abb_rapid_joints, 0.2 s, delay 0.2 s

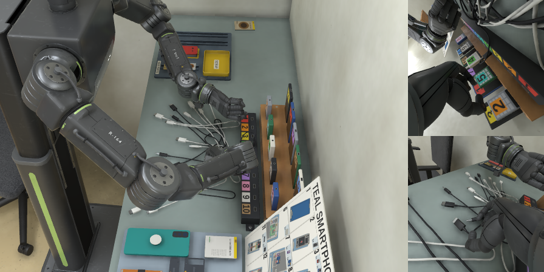R joints 58 29 -87 77 112 -69 -58, 402 -57 27, -41 -8 -91, -20 98 0, 14, tips 14 21 90, 14 59 92, 6 36 62, -8 34 56, -18 33 50. L joints 25 49 -71 112 -58 -39 20, 509 135 105, 96 23 -14, -23 97 0, 13, tips 14 -22 90, 14 -57 92, 5 -37 62, -8 -34 55, -18 -33 50. Torso joints 793. Base. Camera 492 -991 1109, -7 70 -71, 99 11 0
T_ROB_R: MoveAbsJ [58.4,28.8,-87.4,76.7,111.5,-69.4,-57.9], vmax, fine, tool0;
T_ROB_R: g_MoveTo 14.3;
T_ROB_R: Set_thumb [14.0,20.5,90.2];
T_ROB_R: Set_index [14.3,58.5,91.7];
T_ROB_R: Set_middle [5.5,36.4,62.4];
T_ROB_R: Set_ring [-8.4,34.0,55.5];
T_ROB_R: Set_little [-18.1,33.0,49.8];
T_ROB_L: MoveAbsJ [24.8,49.3,-70.7,112.4,-58.2,-38.8,20.2], vmax, fine, tool0;
T_ROB_L: g_MoveTo 12.8;
T_ROB_L: Set_thumb [14.1,-21.7,90.5];
T_ROB_L: Set_index [14.2,-57.4,91.5];
T_ROB_L: Set_middle [5.4,-36.8,62.5];
T_ROB_L: Set_ring [-8.5,-33.7,55.4];
T_ROB_L: Set_little [-18.1,-32.5,50.4];
Set_torso [793.3];
Set_base [0.0,0.0,0.0];

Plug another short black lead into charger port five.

T_ROB_R: MoveAbsJ [53.1,37.1,-84.4,86.2,112.6,-57.2,-57.7], vmax, fine, tool0;
T_ROB_R: g_MoveTo 13.3;
T_ROB_R: Set_thumb [14.0,22.0,90.2];
T_ROB_R: Set_index [14.3,56.2,91.2];
T_ROB_R: Set_middle [5.5,36.4,62.5];
T_ROB_R: Set_ring [-8.4,34.2,55.6];
T_ROB_R: Set_little [-17.9,33.0,50.0];
T_ROB_L: MoveAbsJ [24.6,49.1,-70.7,112.1,-58.6,-38.8,20.5], vmax, fine, tool0;
T_ROB_L: g_MoveTo 13.4;
T_ROB_L: Set_thumb [14.0,-21.6,90.5];
T_ROB_L: Set_index [13.5,-57.8,91.4];
T_ROB_L: Set_middle [5.4,-36.9,62.6];
T_ROB_L: Set_ring [-8.5,-33.7,55.3];
T_ROB_L: Set_little [-17.8,-32.5,50.5];
Set_torso [794.9];
Set_base [-0.1,-0.2,0.0];
